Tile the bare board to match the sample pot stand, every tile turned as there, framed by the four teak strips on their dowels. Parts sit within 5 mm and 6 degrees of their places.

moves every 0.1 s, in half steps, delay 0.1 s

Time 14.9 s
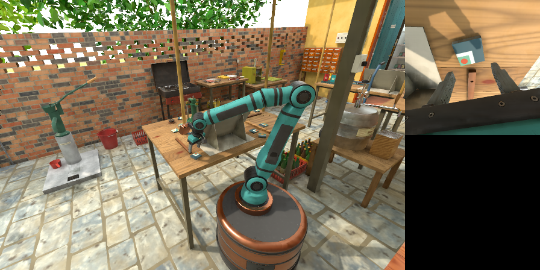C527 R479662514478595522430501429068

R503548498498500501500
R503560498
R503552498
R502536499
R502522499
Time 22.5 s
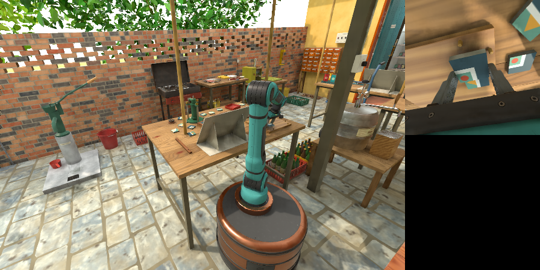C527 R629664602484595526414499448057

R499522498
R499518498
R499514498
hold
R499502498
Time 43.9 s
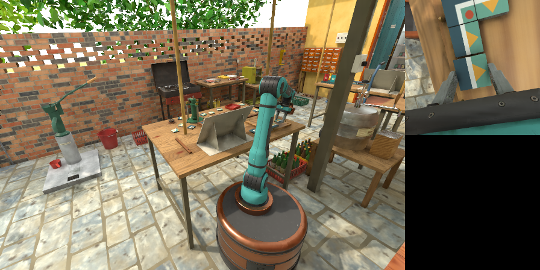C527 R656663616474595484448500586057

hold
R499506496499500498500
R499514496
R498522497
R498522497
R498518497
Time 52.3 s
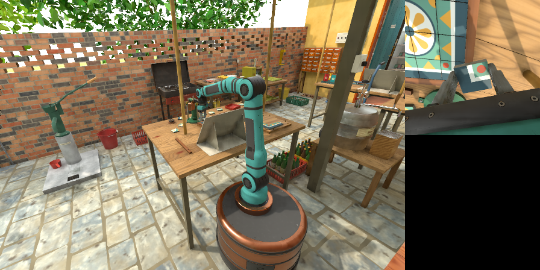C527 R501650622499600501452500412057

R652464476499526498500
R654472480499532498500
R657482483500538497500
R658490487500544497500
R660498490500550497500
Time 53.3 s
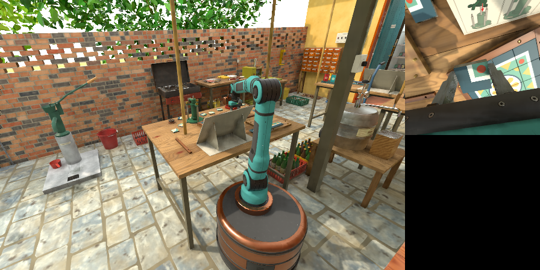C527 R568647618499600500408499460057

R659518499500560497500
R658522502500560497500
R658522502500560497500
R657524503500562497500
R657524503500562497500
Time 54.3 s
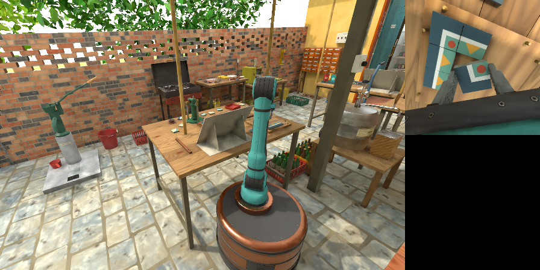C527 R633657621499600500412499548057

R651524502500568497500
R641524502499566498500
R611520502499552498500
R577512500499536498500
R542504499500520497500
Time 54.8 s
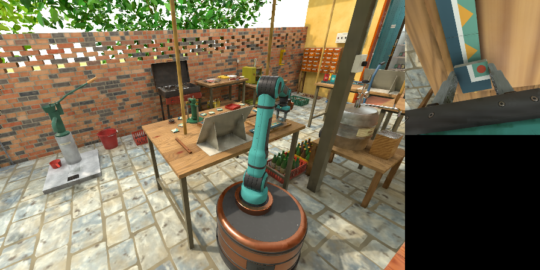C527 R664663622499600500445499584057

hold
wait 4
R499498498
hold
hold
R498506497499500498500
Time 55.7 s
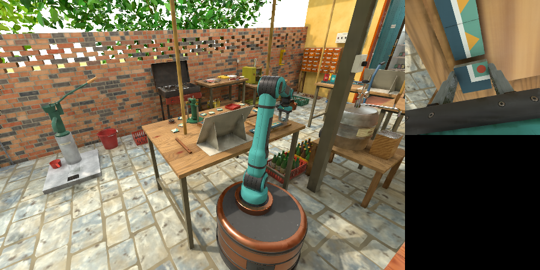C527 R666663622500600500449500586057

R496516495
R496522495
R499522496
R500518497
R499514498
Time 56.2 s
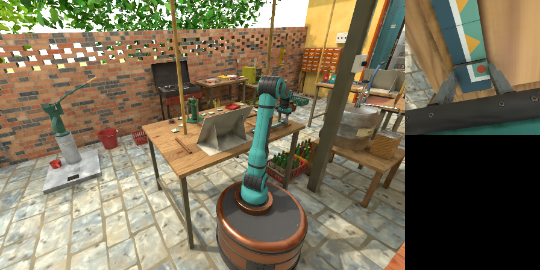C527 R666668622501600500449501586057

hold
hold
R500498497
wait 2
R500498497500500500511
hold
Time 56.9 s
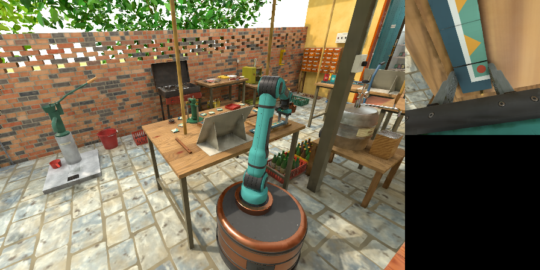C527 R666669622501600500448501586063

hold
hold
R499488498
R499470498
R487460500500494500500
R467460500500480500500
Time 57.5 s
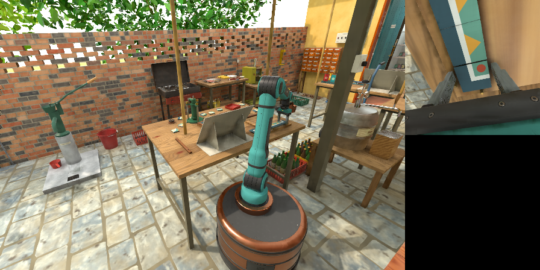C527 R666667622501600500448501586068

R434466502500460500500
R396470505500436500500
R366472505500418500466
R350474502501406502500
R346476498501402502500
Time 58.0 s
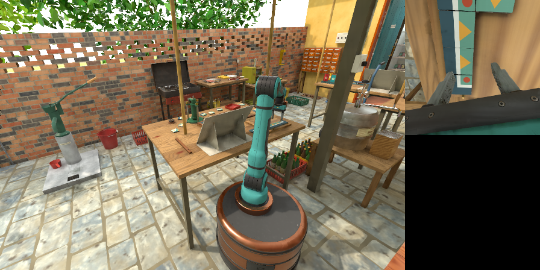C527 R647660623502600500419502558053

R344478494501402502500
R344480492501404502500
R342484486500404503500
R343486480500406503500
R342488476500406503500
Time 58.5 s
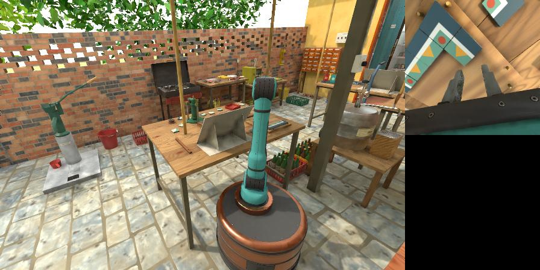C527 R613656621502600501401502488034

R342490473500408503500
R343494467500410503500
R344496464500410503500
R346498460500412503500
R346500458500412503500
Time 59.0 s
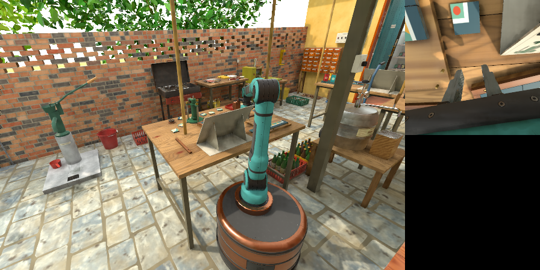C527 R579655614501600501432501427034

R347500455500412503500
R347500452500412503500
R349502451498412501500
R349504448498414501500
R349506448497412502500
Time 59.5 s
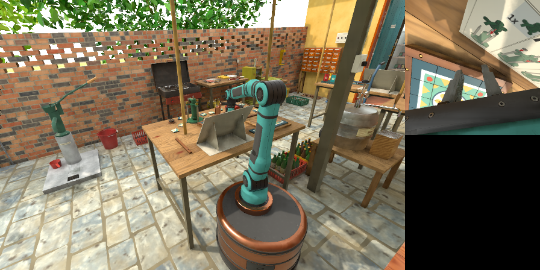C527 R546655604501600501492501400034

R349506445498412504500
R351506444498412504500
R353506440500412503500
R353506437498410501500
R354508434498408501500
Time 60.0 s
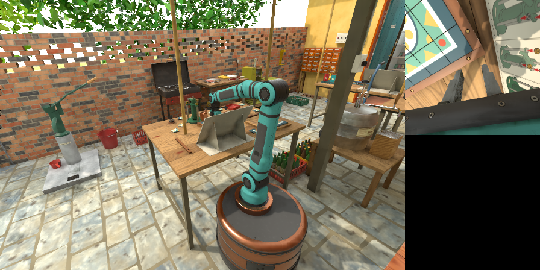C527 R514657592501600501556500417034

R354508432498408501500
R357510429497406502500
R358510426497406502500
R359510425497404502500
R360510422500404503500
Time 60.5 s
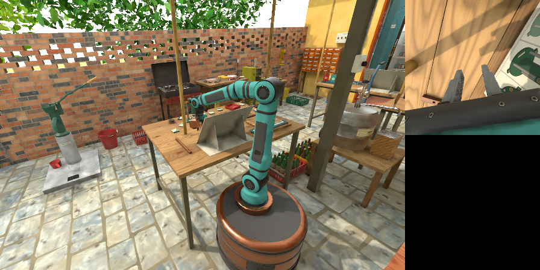C527 R483659577501600500596499473034

R365510423500404503500
R371510424498406501500
R391508434498418501500
R419506448498440501500
R450502467498462501500
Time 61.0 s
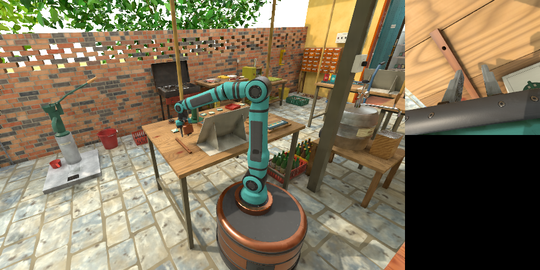C527 R455662561501600500591499540034

hold
hold
hold
R502498499
hold
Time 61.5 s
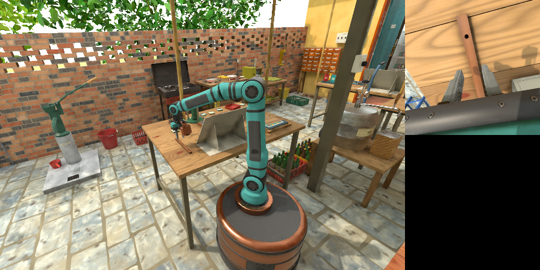C527 R451662558501600500586500551034

hold
hold
R506498501
hold
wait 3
R503522500501500502500
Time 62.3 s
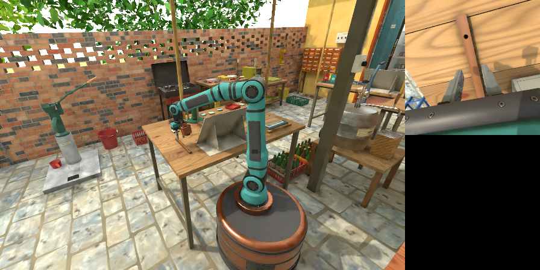C527 R451662558500600500586500551034

R503546500
R501558502
R500550500
R502534499
R502520499
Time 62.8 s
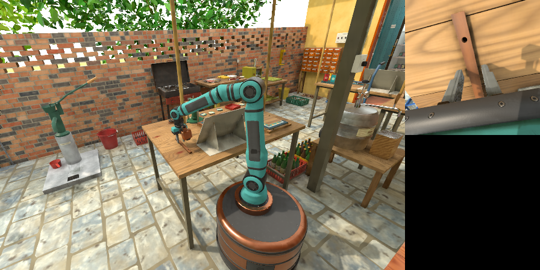C527 R451672558500600500586500551034

R503508500
hold
hold
R502498499500500500476
hold
hold
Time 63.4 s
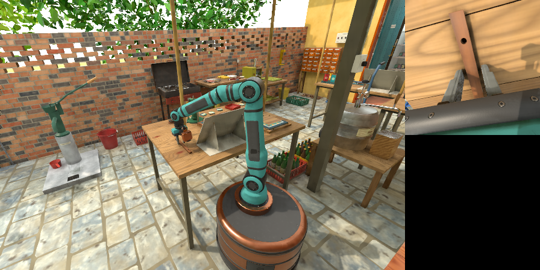C527 R451674558500600500586500551024

hold
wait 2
R504476499
R506452501
R523428510498510501500
R546420525498524501500
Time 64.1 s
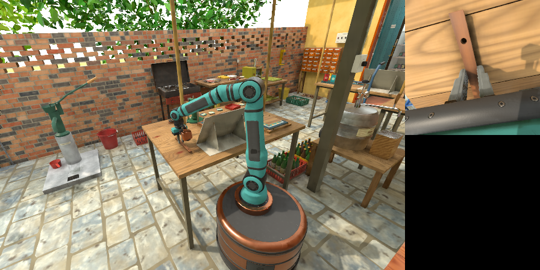C527 R451669558500600500586500551019

R579420546500548500500
R607426563500568500500
R623438575502586499500
R633450581502594499500
R637460583502598499500
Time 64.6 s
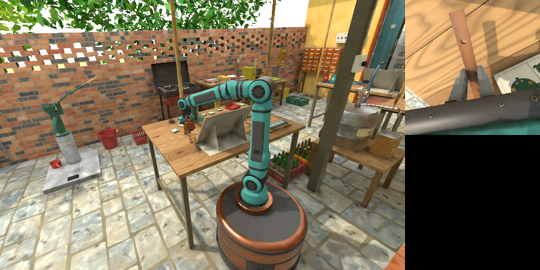C527 R468655569499600499599501516019

R639468583502600499500
R643472581502600499500
R644476580502598499500
R645480577500598497500
R646482576500596497500
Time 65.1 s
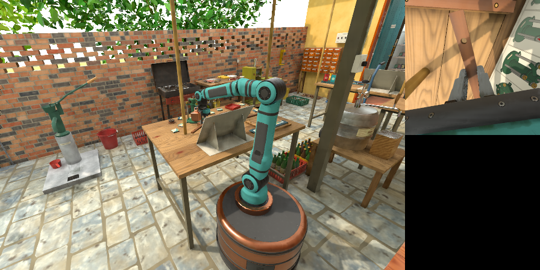C527 R500648589499600500579501438019

R648484572500596497500
R651486569502596499500
R652488566503596498500
R654492562502596496500
R655494557500596497500
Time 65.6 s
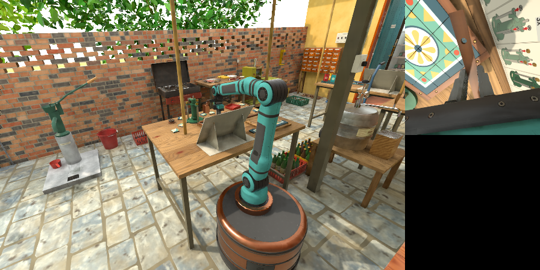C527 R532645604499600500517500401019

R655496551500596497500
R659500546500598497500
R660502540500600497500
R661508532500600497500
R661510522500602497500
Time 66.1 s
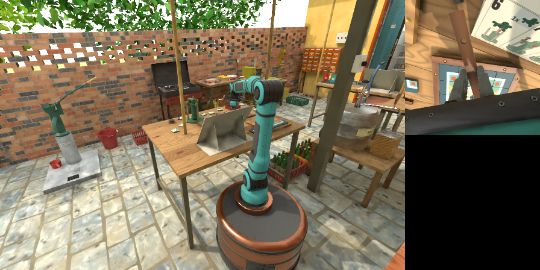C527 R566645616499600499445499416019

R660514513500602497500
R657518503500604497500
R656522491500602497500
R653526481499602496500
R650530470499602496500
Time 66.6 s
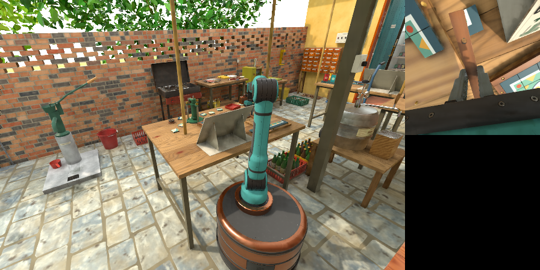C527 R601648618499600500402499479019

R646534461499604496500
R643538451500604497500
R641540445500602497500
R636540438500600497500
R626540438498592497500
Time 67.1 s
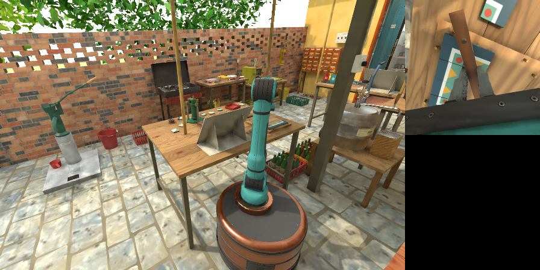C527 R632656609499600500416499554019

R599534446498574497500
R570524460499552498500
R536512478500528497500
R514504489
hold
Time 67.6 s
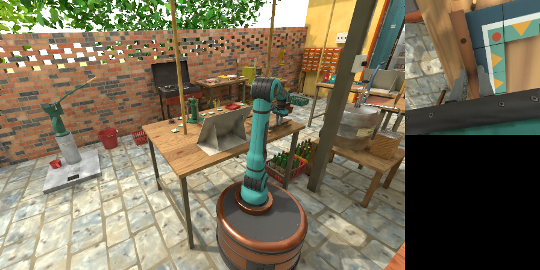C527 R650662600499600500448500586019

hold
hold
hold
R498498497
hold
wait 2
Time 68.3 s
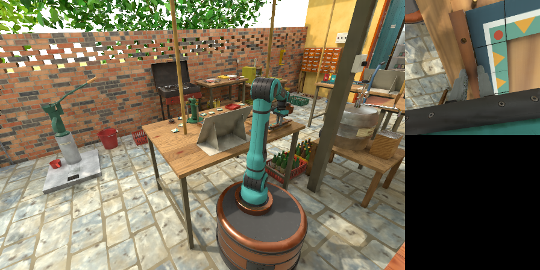C527 R649663600500600500449500586019

R498506497
R496514495
R496520495
R498516497
R499510498
R499504498
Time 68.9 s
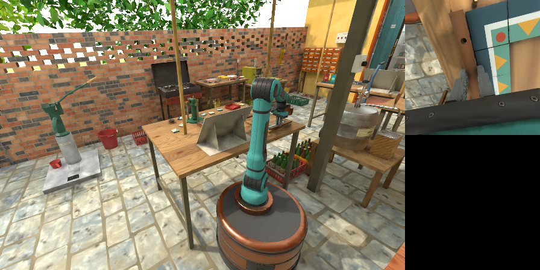C527 R649666600500600500449500586019

R499502498
hold
hold
hold
R499498498501500502515
hold
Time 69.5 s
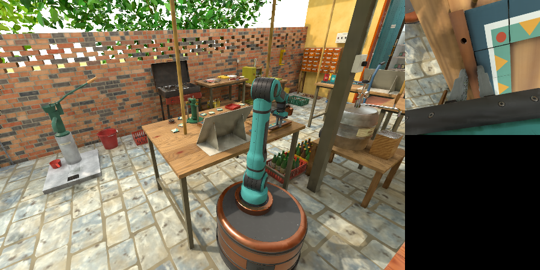C527 R649667600500600500449500586019

hold
hold
R500498497
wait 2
R499478498
R499454496
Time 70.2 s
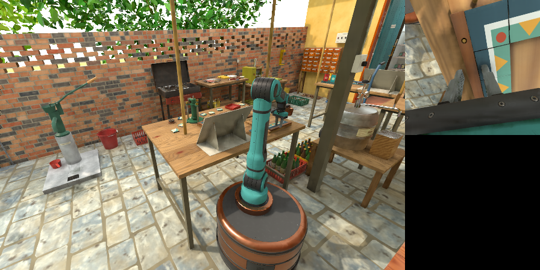C527 R649666600500600500449500586034

R502420483500504500500
R509400466500510500500
R517394432500520500500
R525400404500528500534
R530414380500534500500
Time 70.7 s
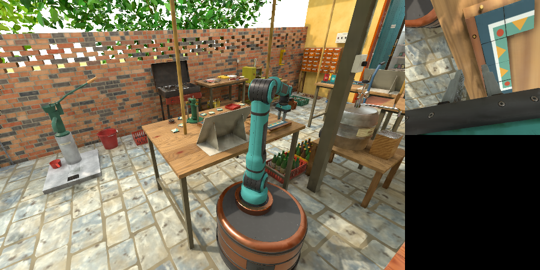C527 R651649593500600500455499589035

R535426366500538500500
R536436358497540500500
R537444355497542500500
R538448354497542500500
R538450354499542498500
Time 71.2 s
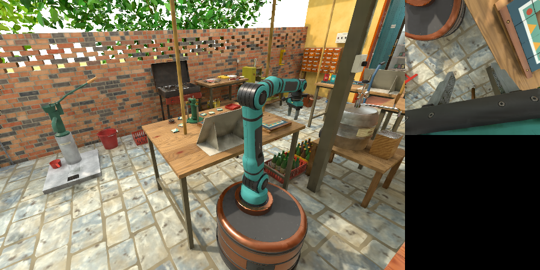C527 R660633561499600501486499599068

R539450351497542500500
R539450351497542500500
R540450353497542500500
R540450353497542500500
R540452353497542500500
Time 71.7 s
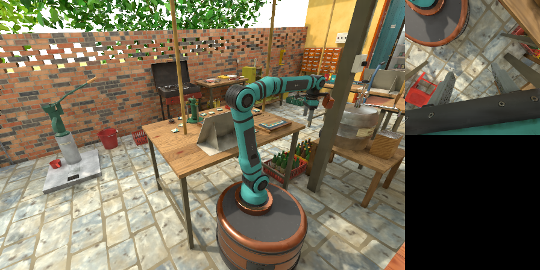C527 R669622530499600501518499598068

R540452353497542500500
R539452351497542500500
R539452351497542500500
R539452351497542500500
R542452352497542500500
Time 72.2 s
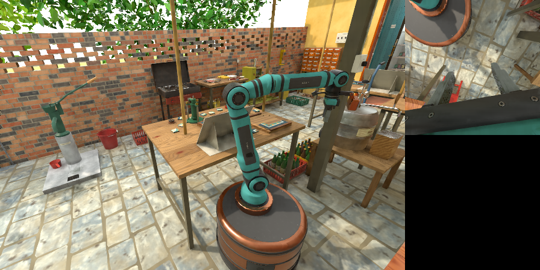C527 R677611498500600502548499588068

R542452352496542501500
R542452352496542501500
R540450353497542500500
R540450353497542500500
R540448353497542500500
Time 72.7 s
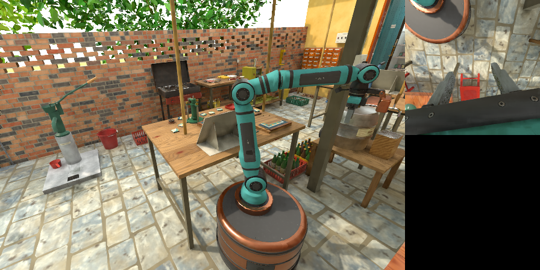C527 R686601467500600501574499568068

R540448353498542501500
R536450358498540501500
R534452368498538501500
R526462398496530501500
R519472428497520500500
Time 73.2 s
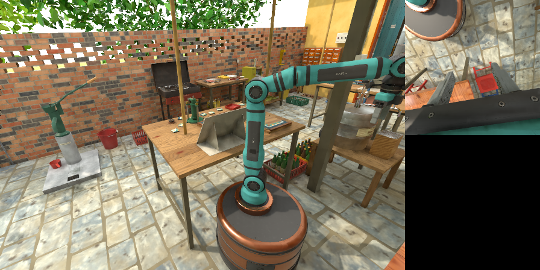C527 R694590438500600501590500544068

R510484463498510501500
R504492482
hold
hold
hold
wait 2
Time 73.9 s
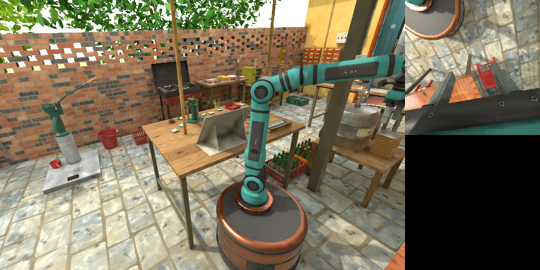C527 R696588434499600500592501540068

hold
R497498502
hold
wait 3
B500502500
B498506498
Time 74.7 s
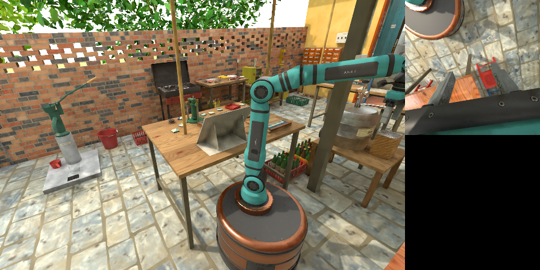C527 R696588434499600500592501540068

B496513496
B493521495
B491528493
B489535491
B487541489
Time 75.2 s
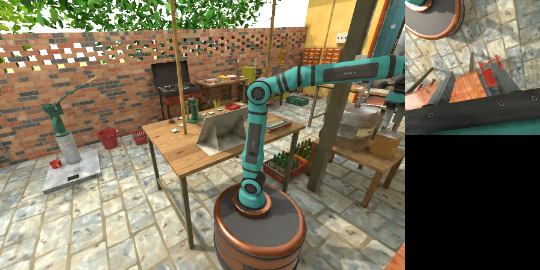C527 R687588422499600500593501538068

B485547488
B484553486
B483558485
B482562484
B480565483
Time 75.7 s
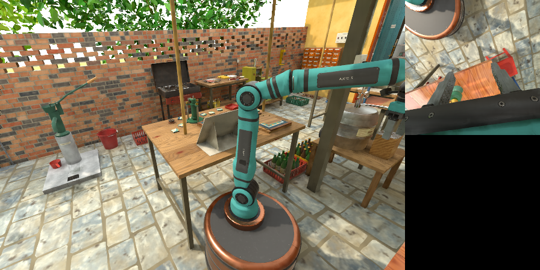C527 R665588394499600500594501533068

B479568482
B479570481
B479571481
B479572481
B478571482
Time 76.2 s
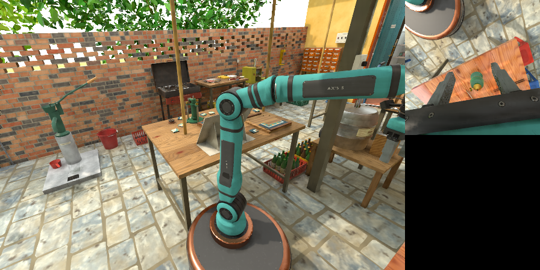C527 R634588360499600500596501526068

B479570482
B479569482
B480566482
B481563483
B482559485
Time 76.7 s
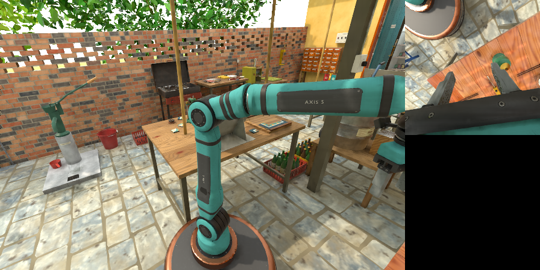C527 R603588329499600501598500520068

B484554486
B485548487
B487543489
B488537491
B491530492
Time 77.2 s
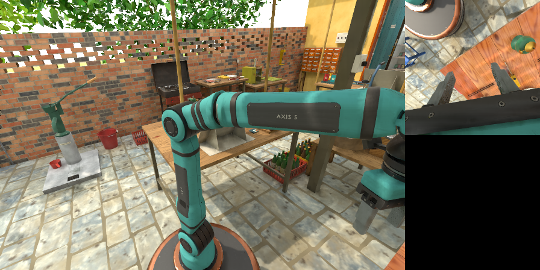C527 R579588308500600501599500516068

B493523493
B495516496
B497509498
B501505499
B506509497
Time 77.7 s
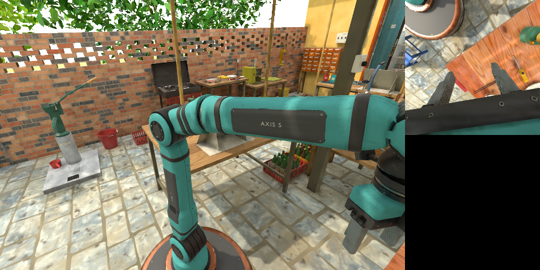C527 R572588302499600501599500514068

B512518494
B519529491
B525537489
B530545487
B534550485
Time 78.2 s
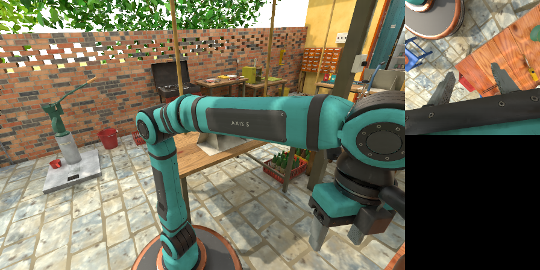C527 R551588305499600501599501511068

B537554483
B538556483
B538557483
B536555483
B534551484
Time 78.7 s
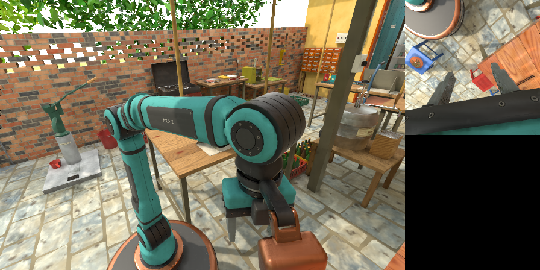C527 R513588310500600501600500505068

R500500500 B530545486
B526538488
B520529491
B513520494
B506510497
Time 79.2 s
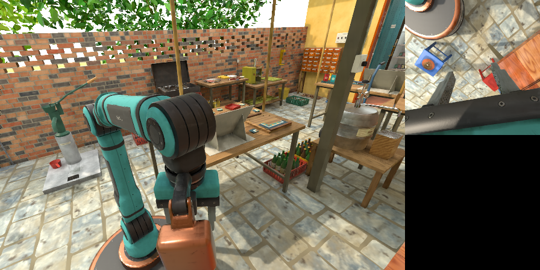C527 R490588315500600501600500501068

B503504499
B503502499
B506504498
B509507497
B513510496
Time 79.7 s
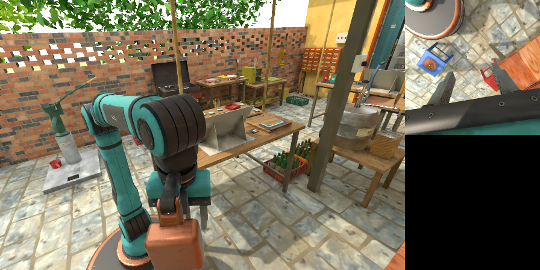C527 R486588316499600501600501500068

B516512495
B519514494
B522516493
B525518492
B527520491
